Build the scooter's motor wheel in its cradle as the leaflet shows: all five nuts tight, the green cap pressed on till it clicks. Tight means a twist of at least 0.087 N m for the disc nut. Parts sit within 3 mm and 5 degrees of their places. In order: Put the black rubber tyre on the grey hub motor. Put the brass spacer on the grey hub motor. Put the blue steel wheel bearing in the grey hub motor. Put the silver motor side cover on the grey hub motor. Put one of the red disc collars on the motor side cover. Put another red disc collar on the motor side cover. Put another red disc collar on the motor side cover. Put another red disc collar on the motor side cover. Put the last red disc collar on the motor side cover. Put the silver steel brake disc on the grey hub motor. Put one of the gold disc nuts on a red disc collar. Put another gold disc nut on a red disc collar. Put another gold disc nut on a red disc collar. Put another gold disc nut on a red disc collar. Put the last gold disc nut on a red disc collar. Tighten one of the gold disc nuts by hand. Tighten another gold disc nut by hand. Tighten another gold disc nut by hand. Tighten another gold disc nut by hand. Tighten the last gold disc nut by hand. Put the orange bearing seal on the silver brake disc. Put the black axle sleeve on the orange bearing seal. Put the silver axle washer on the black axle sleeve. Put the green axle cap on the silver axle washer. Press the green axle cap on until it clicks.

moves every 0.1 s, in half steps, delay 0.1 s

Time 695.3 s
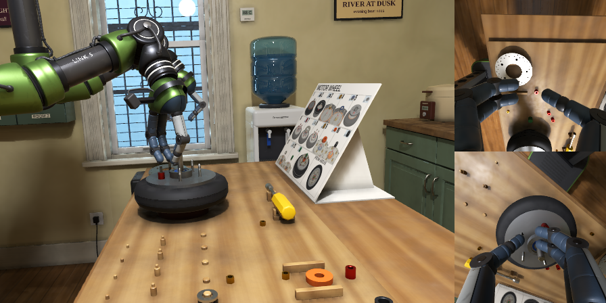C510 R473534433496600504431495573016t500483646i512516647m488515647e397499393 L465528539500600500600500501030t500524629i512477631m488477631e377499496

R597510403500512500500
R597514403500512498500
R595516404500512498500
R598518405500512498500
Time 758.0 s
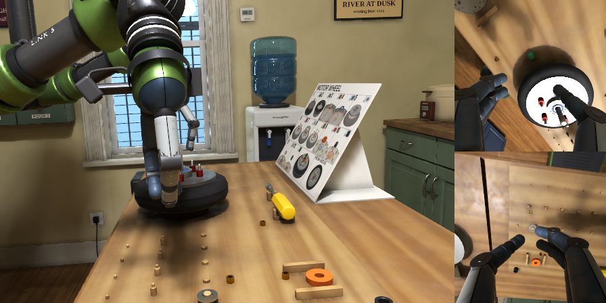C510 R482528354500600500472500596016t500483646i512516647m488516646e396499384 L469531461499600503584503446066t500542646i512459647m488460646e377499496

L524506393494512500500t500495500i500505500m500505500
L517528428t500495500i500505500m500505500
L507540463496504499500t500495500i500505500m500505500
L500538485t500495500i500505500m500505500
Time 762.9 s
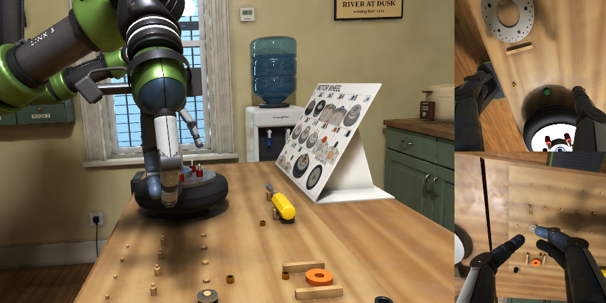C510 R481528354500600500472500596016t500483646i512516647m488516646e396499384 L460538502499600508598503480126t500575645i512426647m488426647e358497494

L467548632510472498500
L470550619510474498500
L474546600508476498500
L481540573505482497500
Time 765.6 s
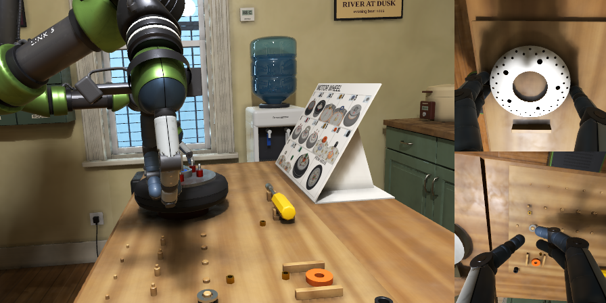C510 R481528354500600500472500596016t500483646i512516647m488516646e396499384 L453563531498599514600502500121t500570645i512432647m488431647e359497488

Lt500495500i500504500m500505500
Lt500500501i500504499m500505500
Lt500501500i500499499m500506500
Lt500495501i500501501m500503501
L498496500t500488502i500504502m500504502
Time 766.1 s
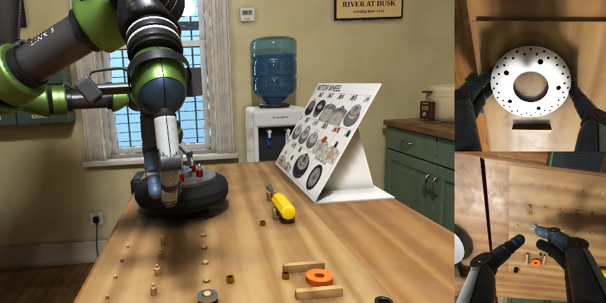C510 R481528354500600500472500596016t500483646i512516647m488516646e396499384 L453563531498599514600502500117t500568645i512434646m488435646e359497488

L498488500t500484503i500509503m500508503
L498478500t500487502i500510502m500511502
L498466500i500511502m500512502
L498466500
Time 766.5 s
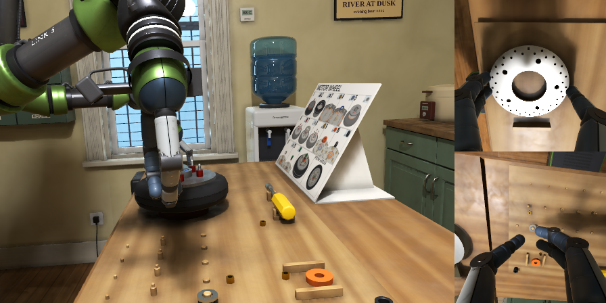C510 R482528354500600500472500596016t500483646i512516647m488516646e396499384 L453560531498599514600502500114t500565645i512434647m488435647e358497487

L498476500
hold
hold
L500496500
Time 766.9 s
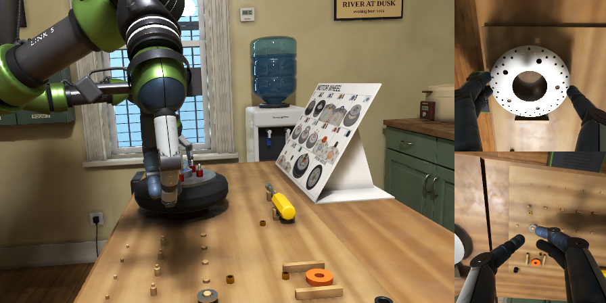C510 R481528354500600500472500596016t500483646i512516647m488516646e396499384 L453558531498599514600502500114t500565645i512435647m488435647e358497487

hold
L499494496500502500500
L502476485498512500500
L504454468497526503500
L511440448495538503500
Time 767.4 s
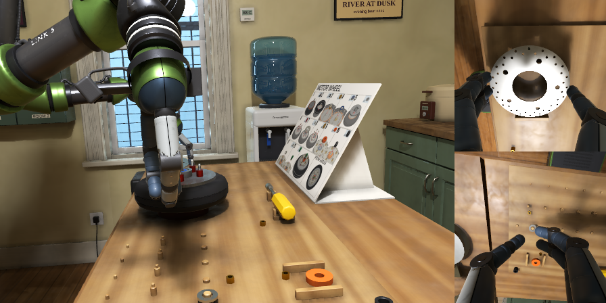C510 R481528354500600500472500596016t500483646i512516647m488516646e396499384 L454555529499599514600502495114t500565645i512435647m488435647e358497488

L515438428495544505500
L518444417495548505500
L519448411495550505500
L520454408495550503500
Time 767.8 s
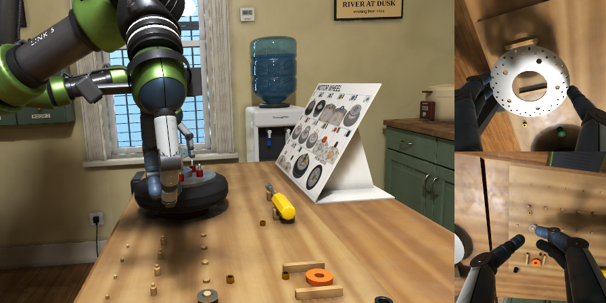C510 R481528354500600500472500596016t500483646i512516647m488516646e396499384 L457546517499599512595505470114t500565645i512435647m488435647e358497490

L520456406493550504500
L519460404493550504500
L521460404495550503500
L521462404495550503500
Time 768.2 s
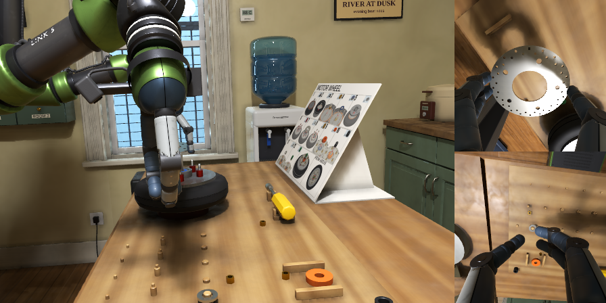C510 R481528354500600500472500596016t500483646i512516647m488516646e396499384 L460539501500600510583505444114t500565645i512435647m488435647e362498494

L521464402495550503500
L521466402495550503500
L521468402495550503500
L521470402495550503500
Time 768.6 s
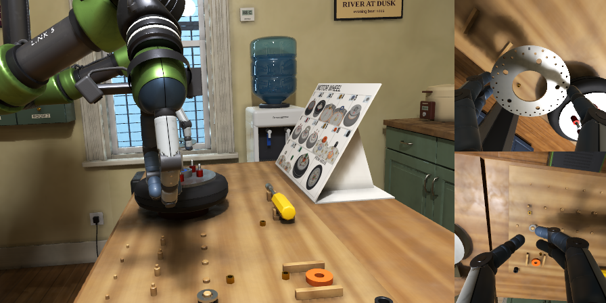C510 R482528354500600500472500596016t500483646i512516647m488516646e396499384 L464534485500600508564506423114t500565645i512435647m488435647e369499496

L522472400495550503500
L522474400494550501500
L522476400494550501500
L520480400494550501500
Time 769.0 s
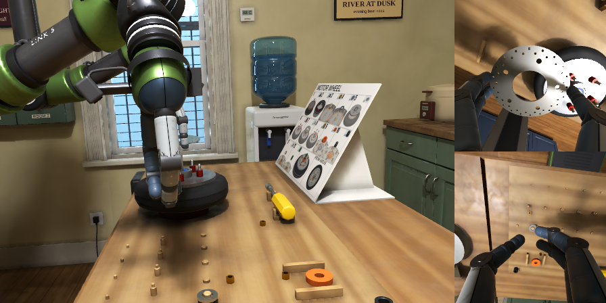C510 R482528354500600500472500596016t500483646i512516647m488516646e396499384 L468530469501600505539504408114t500565645i512435647m488435647e379499496

L522484400494550501500
L522492400494550501500
L521502404494548501500
L516522424496540499500
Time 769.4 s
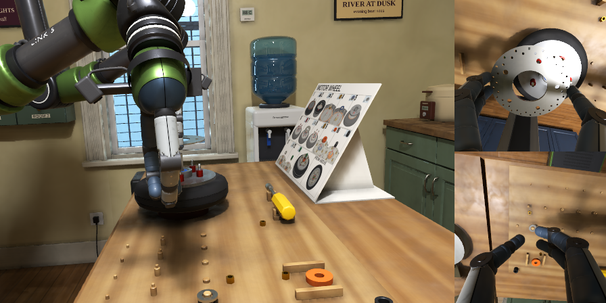C510 R482528354500600500472500596016t500483646i512516647m488516646e396499384 L472528452501600503512502401114t500565645i512435647m488435647e390498492

L508542450496530499500
L502548475
L498540492
L498524499
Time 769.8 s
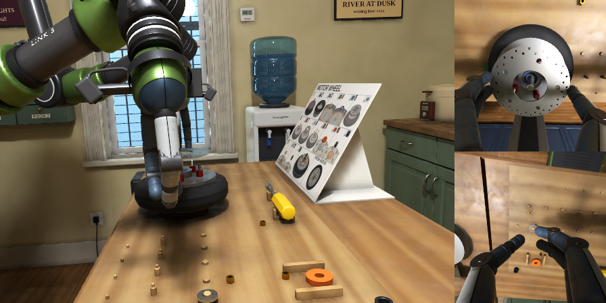C510 R482528354500600500472500596016t500483646i512516647m488516646e395499384 L473535446501600501499501400114t500565645i512435647m488435647e393498491

hold
hold
hold
hold
L497502503500502500500
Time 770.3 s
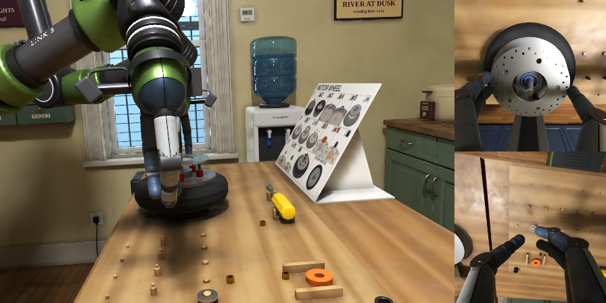C510 R482528354500600500472500596016t500483646i512516647m488516646e395499384 L473537446501600501499501400114t500565645i512435647m488435647e392498491

L495506503i500509502
L495510503
L496510501
L498510500
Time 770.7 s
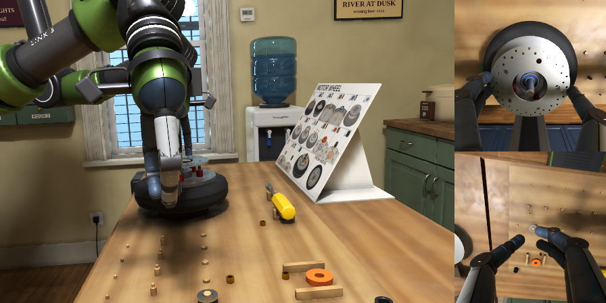C510 R482528354500600500472500596016t500483646i512516647m488516646e395499384 L473538446501600501498501400114t500565645i512435647m488435647e392498491

L498508500
hold
hold
hold
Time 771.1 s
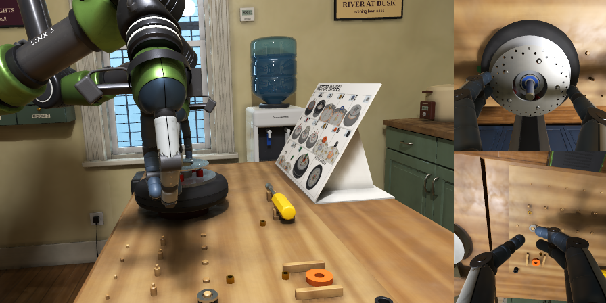C510 R482528354500600500472500596016t500483646i512516647m488516646e395499384 L473540446501600501498501400114t500565645i512435647m488435647e392498491

hold
L498504500
L498510500
L498514500
L498512500
hold
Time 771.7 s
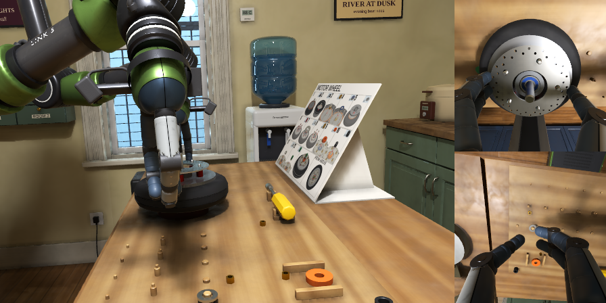C510 R482528354500600500472500596016t500483646i512516647m488516646e395499384 L473541446501600501498501400114t500565645i512435647m488435647e391498491

L499502502
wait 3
Rt500499500i500501500
Rt500491503i500509503m500508503
Rt500473505i500527505m500527505
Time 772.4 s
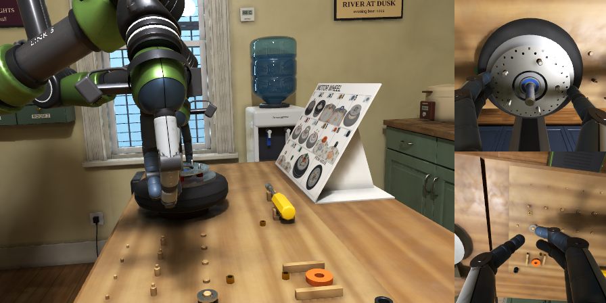C510 R481528354500600500472500596017t500482646i512516647m488516647e396499384 L473542446501600501498501400114t500566645i512435647m488435647e391498491

Rt500455503i500543503m500545503
Rt500455497i500543497m500547497
Rt500468494i500533494m500533494
hold
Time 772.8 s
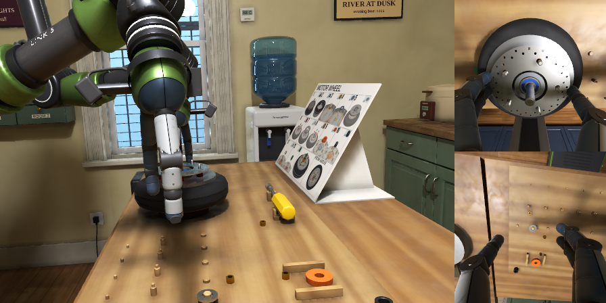C510 R481528354500600500472500596110t500435649i512561650m488564650e396499384 L473542446501600501498501400114t500566645i512435647m488435647e391498491

Rm500506498
hold
R498504500t500504500i500496500m500495500 L498500500t500490502i500506501m500508502
R498532500500506500500t500513500i500488500m500488500 Lt500497501i500502501m500503501
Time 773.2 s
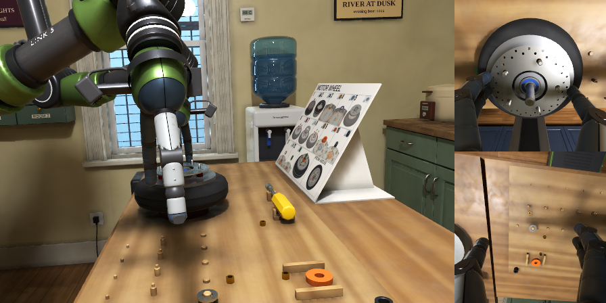C510 R482528354500600500472500596126t500426645i512572647m488572647e396499384 L473542446501600501498501400114t500566645i512435647m488435647e391498491

R496564499500512500500i500488500m500488500 Lt500501500i500499500m500499500
R496596499500520500500t500511500i500489500m500489500 Lt500502500i500498500m500498500
R496610499500522498500t500512500i500489500m500489500 L498496500t500503500i500497500m500497500
R496604499500520498500t500512500i500488500m500489500 L498478500t500504500i500496500m500496500
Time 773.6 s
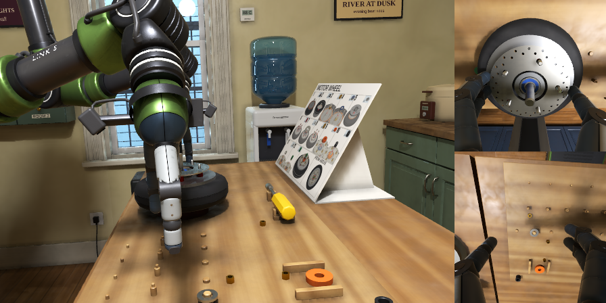C510 R481541353500600500480499598097t500442646i512557647m488556647e394499385 L473542446501600501498501400119t500568645i512432647m488432646e391498491

R496588499500518500500t500511500i500489500m500489500 L497454503t500507500i500495500m500494500
R496566499500512500500t500511495i500488496m500489496 L497424511500496500500i500496500
R498546499500510500500t500512491i500488491m500489492 L495410528500490500500
R498526500t500514485i500487485m500487486 L493422564500478500500
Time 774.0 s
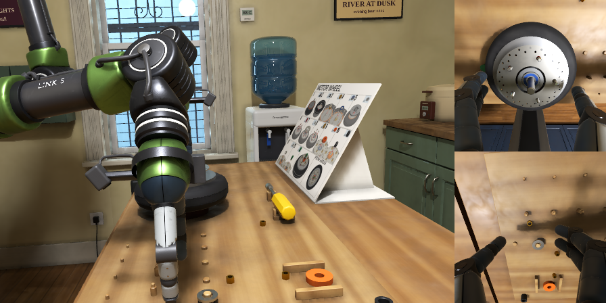C510 R481554353500600501489499599066t500458641i512540643m488541643e394499385 L473532447502600501500501400126t500575645i512426647m488426646e392498491

Rt500512488i500489488m500488488 L490448598500466500500
Rt500511493i500490493m500489492 L486472625500458502500
Rt500510498i500490498m500490497 L485486638500454502500
Rt500506499i500494499m500494499 L484494640500454502500
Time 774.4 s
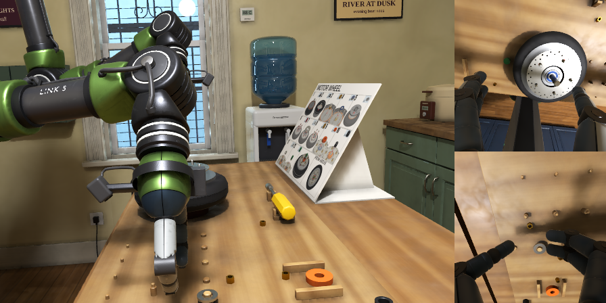C510 R481555353500600501490499599037t500473630i512527631m488527631e394499385 L471526465501600500521500402126t500575645i512426647m488426646e387499495

Rt500506500i500495500m500495500 L484498640500454500500
Rt500505500i500495500m500495500 L486500640500454500500
Rt500505498i500496499m500496499 L486502640502454500500
Rt500502500i500497500m500497500 L486502642502454500500
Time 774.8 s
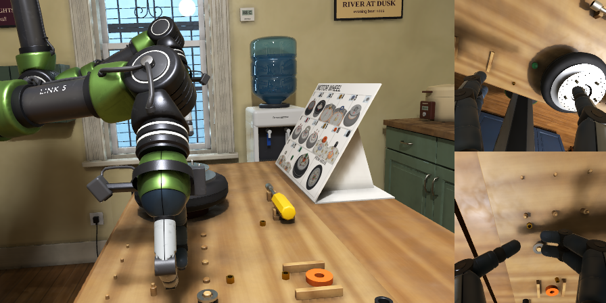C510 R481555353500600501490499599024t500480629i512520631m488521631e394499385 L469525488501600499545499411126t500575645i512426647m488426646e380499496

Rt500505497i500496498m500496498 L486504642502454500500
Rt500500501i500499500m500499500 L486504642502452500500
L486506642502452501500
L486506640502454501500
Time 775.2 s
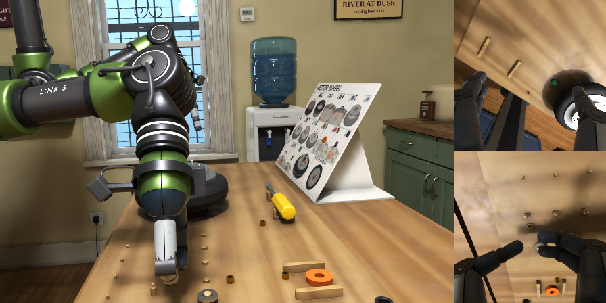C510 R481555353500600500490500599020t500481629i512518630m488518630e394499385 L468526510501600500567499426126t500575645i512426647m488426646e379499496

L486506640502454501500
Rt500499500 L487506635502456500500
L486506625502458500500
L490506589502470500500
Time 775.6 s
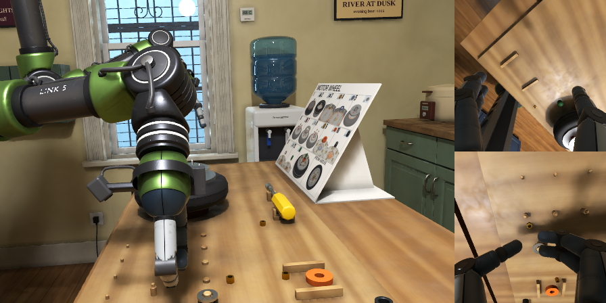C510 R481555353500600500490500599022t500480630i512518630m488519630e394499385 L466527532500600500583500445126t500575645i512426647m488426646e381499499

hold
L498500517
hold
hold
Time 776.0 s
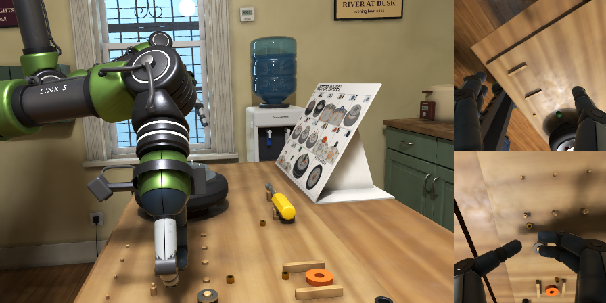C510 R481555353500600500490500599022t500480630i512518630m488519630e394499385 L465528538500600500587500451126t500575645i512426647m488426646e382499500

hold
hold
R496520499500496498500
R494538500500492498500
R492550500
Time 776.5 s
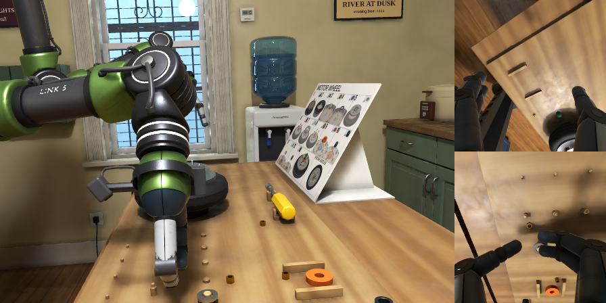C510 R481557353500600500489500599022t500480630i512518630m488519630e393499385 L465528538500600500587500451126t500575645i512426647m488426646e383499500

R494548500500494500500
R496538499
R498528499
hold
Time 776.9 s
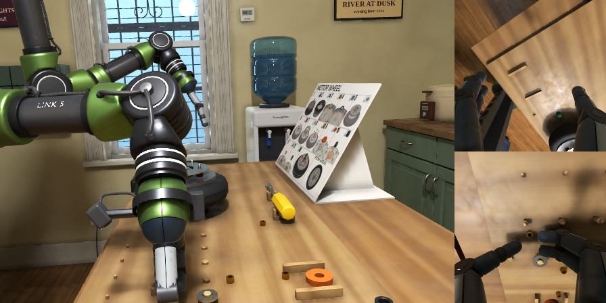C510 R480564353500600500486500599022t500480630i512518630m488519630e393499385 L465528538500600501587500451126t500575645i512426647m488426646e383499500

hold
R498502500
hold
hold
hold
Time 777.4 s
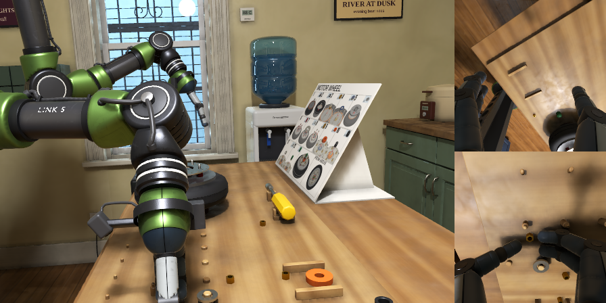C510 R480566353500600500486500599022t500480630i512518630m488519630e393499385 L465528538500600501587500451126t500575645i512426647m488426646e383499500

Rt500505500i500495500m500495500
hold
Rt500505500m500495500
Rt500505500i500495500m500495500
Rt500505500i500495500m500495500
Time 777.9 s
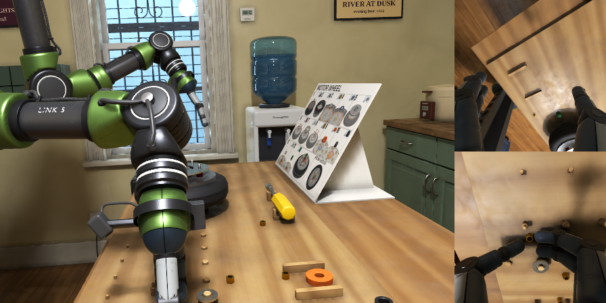C510 R480566353500600500486500599012t500485630i512514630m488514630e393499385 L465528538500600501587500451126t500575645i512426647m488426646e383499500

Rt500505500i500495500m500495500
Rt500505500i500495500m500495500
Rt500505500i500495500m500495500
Rt500501500i500499500m500500499
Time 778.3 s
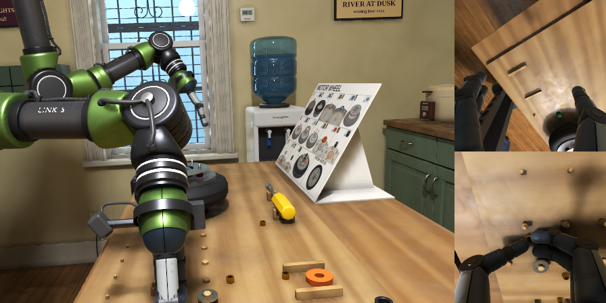C510 R480566353500600500486500599000t500491630i512509631m488508631e393499385 L465528538500600501587500451126t500575645i512426647m488426646e383499500

Rt500502498i500498498m500500499
hold
Rt500503498i500497498m500498500
hold
Rt500502499m500499500
R498496499i500497499
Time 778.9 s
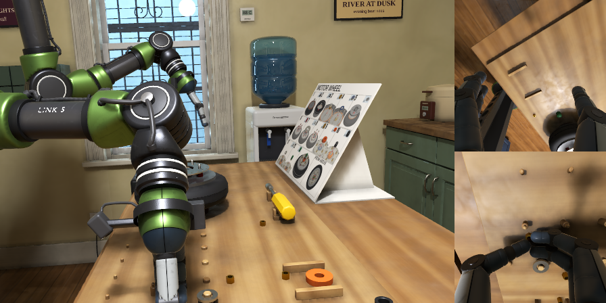C510 R480566353500600500486500599000t500492629i512509631m488506630e393499385 L465528538500600501587500451126t500575645i512426647m488426646e383499500

R498486499
R497474503
R494458524500494500500
R490446550500488500500
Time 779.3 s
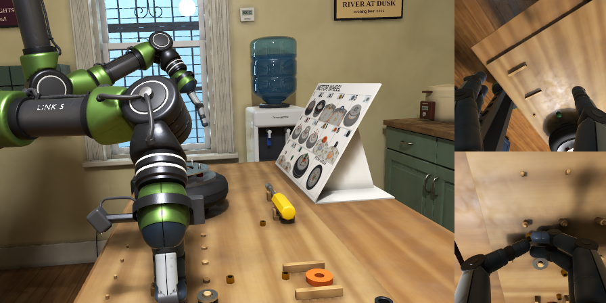C510 R480562354500600500485500599000t500492629i512510631m488506630e392499385 L465528538500600501587500451126t500575645i512426647m488426646e383499500

R484442583500480500500
R479442606500476500500
R475446622500474500500
R475448628500472500500
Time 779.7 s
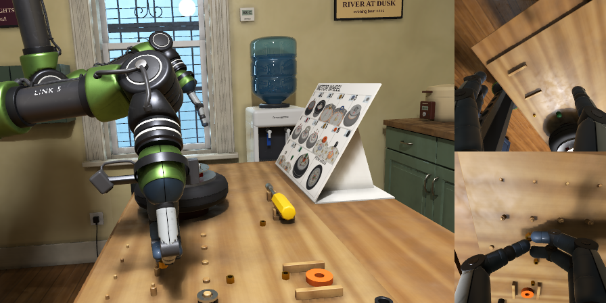C510 R478553369501600499473501596000t500492629i512510631m488506630e386499386 L465528538500600501587500451126t500575645i512426647m488426646e383499500

R473452631500472500500
R474454633502472501500i500496498
R474456633502472501500
R474458634502472501500
